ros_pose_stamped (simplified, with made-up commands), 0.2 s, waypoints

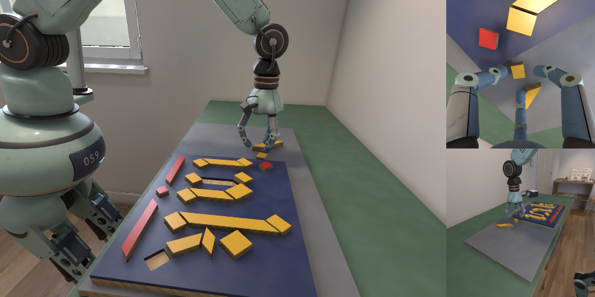R 548 31 65, 0 -1 -100, -51 86 -1, 47, tips 0 -32 147, 27 16 147, -28 16 147. Base. Camera 514 -565 324, -10 90 -43, 99 12 2
pose: {position: {x: 0.5476, y: 0.0312, z: 0.0651}, orientation: {x: -0.262, y: 0.965, z: -0.006, w: 0.001}}
gripper: {position: 0.0474}
thumb: {thumb_x: 0.0000, thumb_y: -0.0319, thumb_z: 0.1466}
index: {index_x: 0.0272, index_y: 0.0157, index_z: 0.1467}
middle: {middle_x: -0.0275, middle_y: 0.0160, middle_z: 0.1467}
base: {forward: 0.0000, left: 0.0000, turn_left: 0.000}

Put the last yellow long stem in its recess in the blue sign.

pose: {position: {x: 0.5602, y: 0.0830, z: 0.0611}, orientation: {x: -0.308, y: 0.951, z: 0.001, w: 0.001}}
gripper: {position: 0.0472}
thumb: {thumb_x: 0.0000, thumb_y: -0.0318, thumb_z: 0.1466}
index: {index_x: 0.0272, index_y: 0.0158, index_z: 0.1466}
middle: {middle_x: -0.0285, middle_y: 0.0166, middle_z: 0.1467}
